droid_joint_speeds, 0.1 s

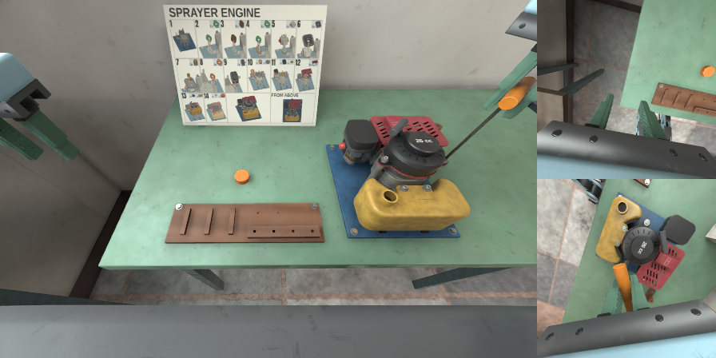R joints 145 60 -82 105 109 -112 -79, 457 -328 235, 0 0 -100, 77 63 0, 15. L joints 146 66 -89 119 -70 105 -125, 414 320 187, 0 1 -100, 0 -100 -1, 44. Torso joints 328. Base. Head 0 54. Camera 212 0 398, 58 0 -81, 0 -100 0

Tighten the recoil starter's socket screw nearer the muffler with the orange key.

[-0.02, 0.02, 0.00, 0.04, -0.01, 0.02, -0.01, 1.00, 0.00, 0.00, 0.00, 0.00, 0.00, 0.00, 0.00, 0.60, 0.000, 0.000, 0.000, 0.00, 0.00, 0.00]
